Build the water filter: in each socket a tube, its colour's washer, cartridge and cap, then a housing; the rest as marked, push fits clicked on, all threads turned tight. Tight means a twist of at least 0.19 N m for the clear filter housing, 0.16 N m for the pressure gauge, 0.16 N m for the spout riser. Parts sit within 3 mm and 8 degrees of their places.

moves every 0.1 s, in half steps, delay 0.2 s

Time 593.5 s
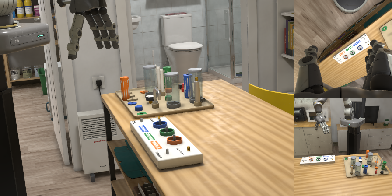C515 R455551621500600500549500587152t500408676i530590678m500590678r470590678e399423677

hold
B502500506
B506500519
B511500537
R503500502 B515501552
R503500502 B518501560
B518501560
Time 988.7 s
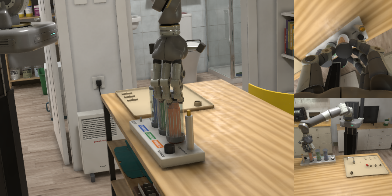C515 R515587603499600498444498417050t500466676i530526677m500539679r470525676e473491689

R501502498501576498500t500506499m500492499
R501502498500554500500t500499500i500501500m500500501r500501500
R500502500500532500500t500498500i500502500m500502500r500502500
Rt500497500i500504500m500503500r500504500
Rt500496500i500505500m500503499r500505500
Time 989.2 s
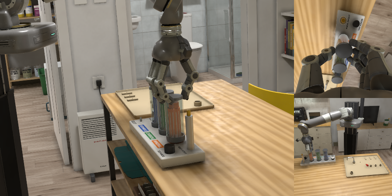C515 R515587603498600499406498466053t500464676i530526677m500540679r470526676e474498690

Rt500492500i500512501m500507500r500513501
Ri500512501m500504499r500512501
Rm500500499r500510501
Rt500498500i500505501m500496500
R500496500500490500500m500497500e501502503
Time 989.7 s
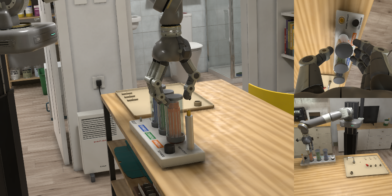C515 R515588603499600499406499467065t500457676i530539678m500545678r470539677e474498690

R498490499500474500500
R497488501500452500500r500501500
R497488501500430500500
R498490499500412500500
R500494500500400500500e490462489
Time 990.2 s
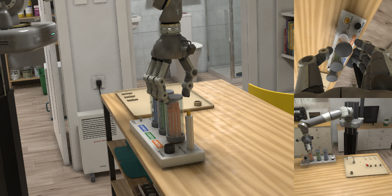C515 R515586603499600499424499436063t500456676i530542678m500543678r470541678e473493690

R500498500500394500500
R500500500500392500500
R498498499500392500500
R498498499500392500500e484464480
R500498500500392500500
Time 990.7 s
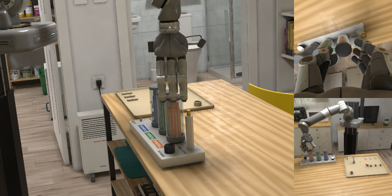C515 R515585603500600499514499401063t500456676i530542678m500543678r470542678e470481685

R499500502500392500500
R498498499500394500500
R498500499500394500500e481472471
R500500500500392500500
R500500500500392500500
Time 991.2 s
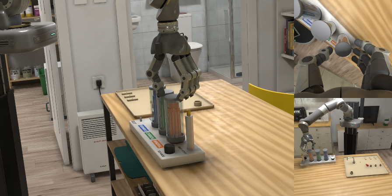C515 R515585603502600500592498462063t500456676i530542678m500543678r470542678e464472677

R499502497500398500500e482482469
R499508497500408500500t500501500i500499500m500499500
R502512501500426500500t500509500i500490500m500491500r500491501
R500512500500448500500t500512500i500488500m500488500r500489501
R498508499500470500500t500512500i500487500m500488500r500488500
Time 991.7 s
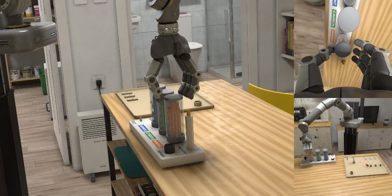C515 R515587603501600501587498549059t500458676i530539678m500540678r470540678e460467668

R502504501500488500500t500501500i500493500m500499500
R502504501500508500500t500505499i500500499m500496499r500500499
R502504501500528500500t500511497i500499499m500492498r500499499
R500504500500550500500t500515496i500497498m500491498r500497499e513512520
R499504502500572500500r500497499
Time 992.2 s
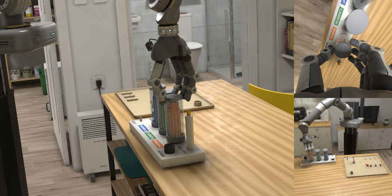C515 R514587602501600501584499554051t500462676i530529678m500537678r470530678e460468667

R501504503500592500500t500515497i500496499m500487498r500496499
R502504504500604500500
R502504504500610500500e524528540
R503504502500612500500
R503504502500610500500m500485497
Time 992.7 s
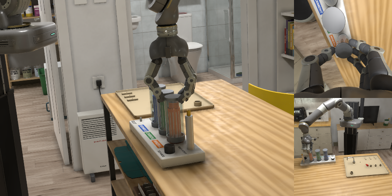C515 R514587603502600500596498472050t500465676i530525676m500538679r470526676e464472676

R503504502500610500500e522538536
R504504501500612500500
R504504501500612500500
R504504501500612500500e519546526
R503504499500610500500
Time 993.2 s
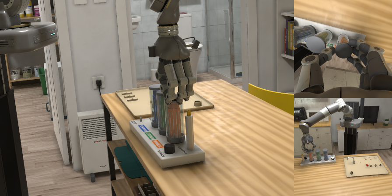C515 R514588603501600498524498403050t500465676i530524676m500538679r470526676e470481684

R503504499500610500500
R503504499501612498500e513548516
R501504498501606498500
R501504498500596500500t500512497i500498500r500499500
R501504498500578500500t500506499i500499500m500493499
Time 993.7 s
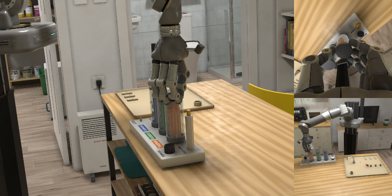C515 R515588603499600498430498429050t500466676i530525676m500539679r470526676e473493690

R500504500500556500500t500499500i500501500m500500501r500501500e506528506
R500504500500534500500t500498500i500502500m500502500r500502500
Rt500497500i500504500m500503500r500503500
R499502502501504498500t500497500i500505500m500504500r500504500
Rt500492500i500513501m500507500r500512501
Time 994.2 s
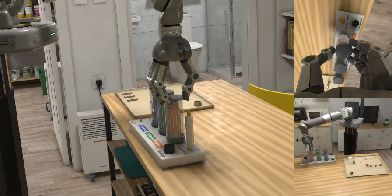C515 R515588603498600499406498466055t500463676i530526677m500541679r470527677e474499691

Ri500513501m500504499r500512501
Rt500495500m500500499r500510501
Ri500505501m500496500
R500496500500490500500m500497500
R500492500500474500500i500502500r500502500
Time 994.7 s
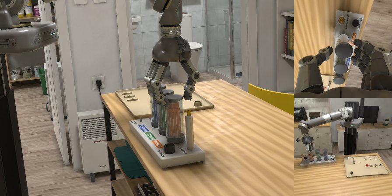C515 R515588603499600499406499467065t500456676i530540678m500544678r470540678e474498691

R498488499500452500500
R498486499500430500500
R497490501500412500500e493466493
R497496501500400500500
R500498500500394500500
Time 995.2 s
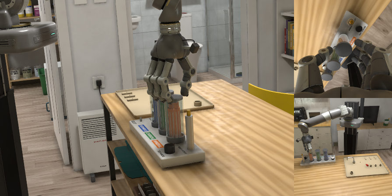C515 R515585603500600499436499423064t500456676i530542678m500543678r470542678e473491689

R500498500500392500500
R498498499500392500500e485462483
R500498500500392500500
R499500502500392500500
R498500499500392500500
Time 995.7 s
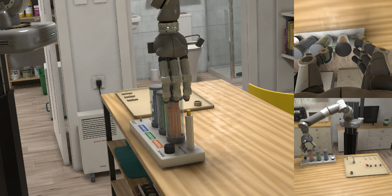C515 R515585603501600499534499406064t500456676i530542678m500543678r470542678e469480684

R498498499500392500500e483470472
R500498500500394500500
R500500500500394500500
R499500497500392500500
R499502497500398500500e482482469
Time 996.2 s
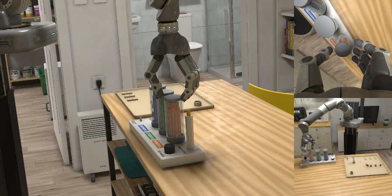C515 R515585603501600500598499481064t500456676i530542678m500543678r470542678e463471675

R500508500500408500500t500501500i500499500m500499500
R502512501500426500500t500509500i500491500m500491500r500491500
R501512498500448500500t500512500i500488500m500488500r500488500
R498510499500470500500t500512500i500488500m500488500r500488500
Rt500499500i500488500m500499500r500488500
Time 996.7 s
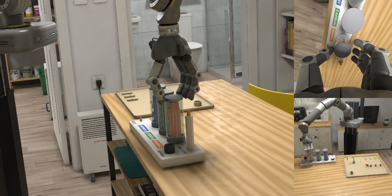C515 R515587603501600501583499556052t500461676i530535678m500536678r470536678e460468667

R502504501500508500500t500503499i500501500m500496499r500501500
R502504501500526500500t500509497i500501499m500493498r500501499
R499504502500550500500t500516496i500500499m500491498r500500499e513512520
R499502502500572500500t500516496i500497499m500491498r500497499
R501502503500590500500i500496499m500488498r500496499
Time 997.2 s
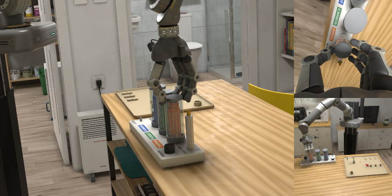C515 R514588602501600501590499543051t500463675i530529677m500537678r470529677e461469669

R502502504500602500500t500514497m500486497
R502502504500608500500e522526539
R502502504500610500500
R504502505500610500500
R503502502500608500500e522538536
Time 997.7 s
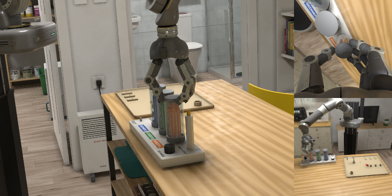C515 R514588603501600500588499452050t500465675i530526676m500538678r470526676e466474677

R503502502500608500500
R504502501500610500500
R504502501500610500500
R504502501500610500500e517546525
R503502499500610500500
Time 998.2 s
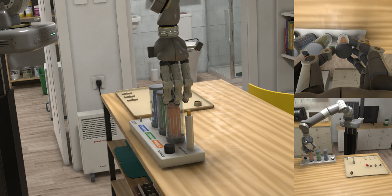C515 R515588603500600498503498400050t500465675i530526676m500538678r470526676e471484686

R503502499500608500500
R501502498500602500500e510544514
R501502498500594500500t500512497i500499500m500484497
R501502498500576500500t500506499m500492499
R498502499501554498500t500499500i500501500m500500501
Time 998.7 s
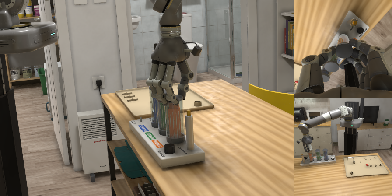C515 R515588603498600499418498443050t500466675i530526676m500539678r470526676e474496690

R498502499501532498500t500498500i500502500m500502500r500502500
Rt500497500i500503500m500503500r500503500
R500500500t500497500i500504500m500504499r500505500
Rt500492500i500512501m500507500r500512501
Rt500493500i500512501m500503499r500512501
